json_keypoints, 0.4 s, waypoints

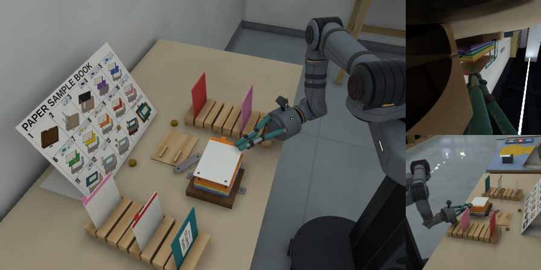R 495 27 93, 77 64 -6, -56 62 -55, 5. Base. Camera 514 709 832, 9 -69 -72, -99 -13 0
{"arm": {"points": [403.0, -49.8, 99.7, 502.2, 18.9, 99.9, 488.0, 34.8, 85.9]}, "base": [0.0, 0.0, 0.000]}

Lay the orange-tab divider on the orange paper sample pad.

{"arm": {"points": [404.0, -49.8, 97.4, 501.3, 21.1, 94.0, 490.0, 33.3, 83.0]}}
